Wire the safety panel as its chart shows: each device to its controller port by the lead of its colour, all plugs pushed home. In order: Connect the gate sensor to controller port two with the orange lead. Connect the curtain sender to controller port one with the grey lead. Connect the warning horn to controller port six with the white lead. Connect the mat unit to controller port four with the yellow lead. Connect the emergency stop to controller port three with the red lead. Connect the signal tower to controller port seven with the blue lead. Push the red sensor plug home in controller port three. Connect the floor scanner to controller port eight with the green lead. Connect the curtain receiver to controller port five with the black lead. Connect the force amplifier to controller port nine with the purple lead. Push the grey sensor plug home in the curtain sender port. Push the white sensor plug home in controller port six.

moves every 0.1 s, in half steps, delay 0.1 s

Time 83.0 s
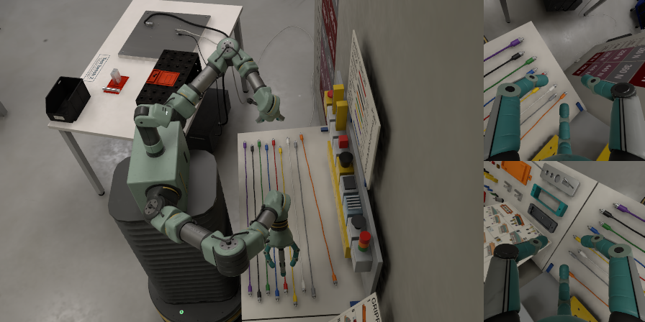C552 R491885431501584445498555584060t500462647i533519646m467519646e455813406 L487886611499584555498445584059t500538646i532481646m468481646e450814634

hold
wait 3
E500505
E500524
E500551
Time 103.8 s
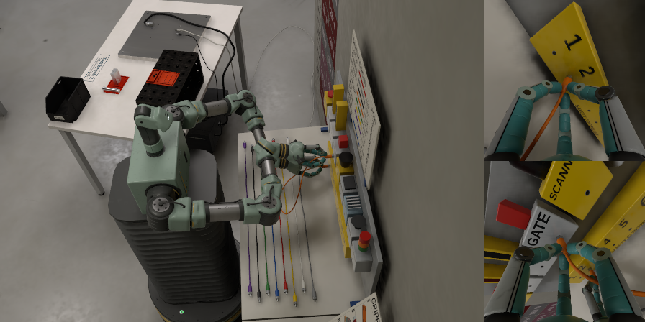C552 R538881545594533502467595499021t500481646i516509646m485509646e480860473 L537922564595532502532405501021t500520646i516491646m484491646e458875623

Rt500499500m498501500 L496496498t500501500
Li500500501
R494496498 L496496498i500501500
R494496498 L494496498t500499500
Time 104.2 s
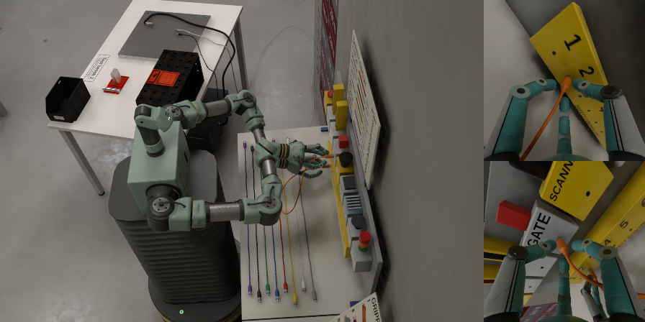C552 R538881545595533502467595499029t500477646i520511647m480511646e480860473 L537922564595532502532405501029t500523646i520488647m481489646e458875623

R490492498 L490492498
R486488498 L486488498
R478478496500502502500 L480478496500498502500
R470470491502504506500 L472468493500496506500
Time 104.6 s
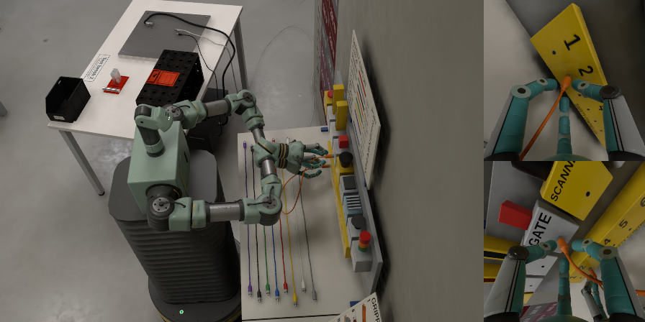C552 R537880545595533502467595499029t500478646i520511647m480511646e480861473 L535921563595532502532405501028t500522646i519489646m481489646e458875624

R458454479502510514500 L460452489498490514500
R447446465504514522500e500498504 L450440485498486522500e514478492
R443446447503518526500 L444436483495484526500
R445458433503518526500 L446442485497484526500
